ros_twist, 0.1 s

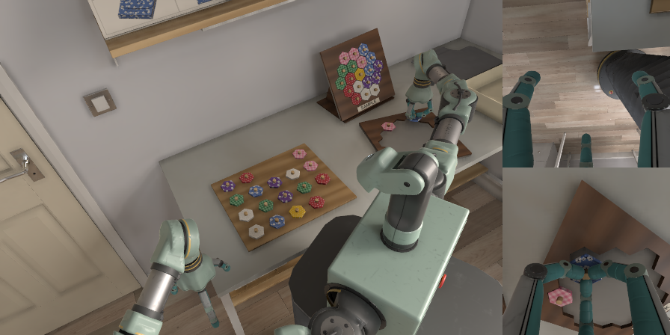R 236 -808 840, 0 0 -100, -76 65 0, 8, tips 0 -12 131, 10 6 132, -10 6 132. L 375 252 959, 0 0 -100, 0 -100 0, 142, tips 0 82 147, 71 -41 147, -71 -41 147. Base. Camera -57 435 1781, 51 -50 -70, -78 -61 -14

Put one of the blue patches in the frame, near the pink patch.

right_twist: {linear: {x: 0.000, y: 0.000, z: 0.000}, angular: {x: 0.00, y: 0.00, z: 0.00}}
right_gripper: {position: 0.000}
right_thumb: {thumb_x: 0.000, thumb_y: 0.000, thumb_z: 0.000}
right_index: {index_x: 0.000, index_y: 0.000, index_z: 0.000}
right_middle: {middle_x: 0.000, middle_y: 0.000, middle_z: 0.000}
left_twist: {linear: {x: 0.000, y: 0.000, z: 0.000}, angular: {x: 0.00, y: 0.00, z: 0.00}}
left_gripper: {position: 0.142}
left_thumb: {thumb_x: 0.000, thumb_y: 0.000, thumb_z: 0.000}
left_index: {index_x: 0.000, index_y: 0.000, index_z: 0.000}
left_middle: {middle_x: 0.000, middle_y: 0.000, middle_z: 0.000}
cmd_vel: {linear: {x: 0.000, y: 0.000}, angular: {z: 0.00}}
